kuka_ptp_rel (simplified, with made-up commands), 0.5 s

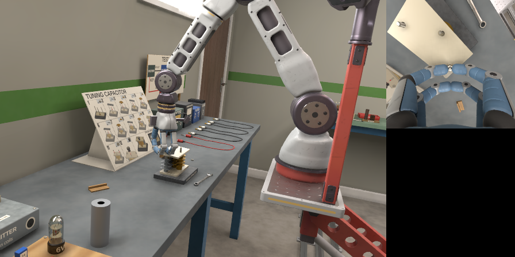R joints -6 29 122 0 29 -129, 704 49 92, 1 0 -100, -71 70 -1, 5, tips 18 -11 130, 18 10 130, -18 6 130, -18 -6 130. Torso joints 482. Base. Camera 282 1070 442, 29 -93 -22, -94 -32 9

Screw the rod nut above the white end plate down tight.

PTP_REL {A1 1.80, A2 0.43, A3 -0.73, A4 0.08, A5 0.36, A6 44.50}
GRIP(0.0)
SET_thumb({thumb_x 0.0, thumb_y 1.6, thumb_z -0.2})
SET_index({index_x 0.0, index_y -2.3, index_z -1.1})
SET_middle({middle_x 0.0, middle_y -1.6, middle_z -0.7})
SET_ring({ring_x 0.0, ring_y 1.7, ring_z -0.8})
